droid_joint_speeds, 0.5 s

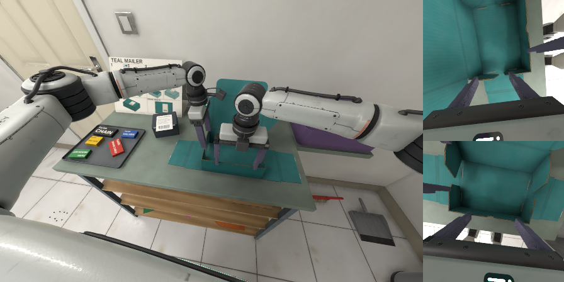R joints 89 11 -94 87 89 -86 70, 450 2 86, 1 0 -100, 10 -99 0, 127. L joints 89 30 -93 75 95 -80 -41, 554 144 90, 1 -13 -99, -100 -8 0, 89. Torso joints 387. Base. Head 14 47. Camera 144 18 516, 66 17 -73, 24 -97 0

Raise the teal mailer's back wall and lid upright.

[0.02, 0.00, 0.01, 0.01, 0.01, -0.02, 0.00, 0.00, -0.01, 0.15, -0.04, 0.35, 0.04, 0.03, 0.18, 0.31, -0.010, 0.000, 0.000, 0.000, 0.00, 0.00]
